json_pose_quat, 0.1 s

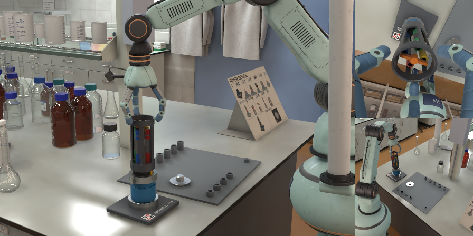R 464 303 1095, -1 -2 -100, -12 -99 2, 80, tips 0 -48 146, 42 23 146, -41 24 147. Base. Camera -303 1311 1446, 52 -81 -27, -84 -54 1
{"arm": {"position": [0.464, 0.303, 1.095], "rotation": [0.008, 0.998, -0.061, -0.002], "gripper": 0.080, "thumb": [0.000, -0.048, 0.146], "index": [0.042, 0.023, 0.146], "middle": [-0.041, 0.024, 0.147]}, "base": [0.000, 0.000, 0.000]}

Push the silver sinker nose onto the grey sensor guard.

{"arm": {"position": [0.464, 0.297, 1.118], "index": [0.041, 0.023, 0.146], "middle": [-0.041, 0.025, 0.147]}}
